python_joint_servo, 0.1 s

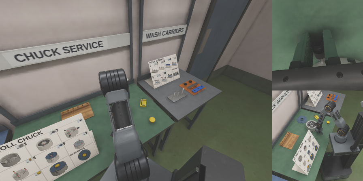R joints 41 35 132 -1 13 26, 301 -210 19, -1 0 -100, 91 42 -1, 21. Torso joints 578. Base. Head -59 41. Camera -17 93 765, 39 -65 -65, -86 -51 0
arm.servo_j([0.712, 0.615, 2.304, -0.025, 0.226, 0.452])
arm.gripper.move(0.021)
torso.move(0.578)
base.move(0.000, 0.000, 0.000)
head.move(-1.035, 0.713)

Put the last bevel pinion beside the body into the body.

arm.servo_j([0.704, 0.560, 2.331, -0.023, 0.253, 0.458])
arm.gripper.move(0.000)
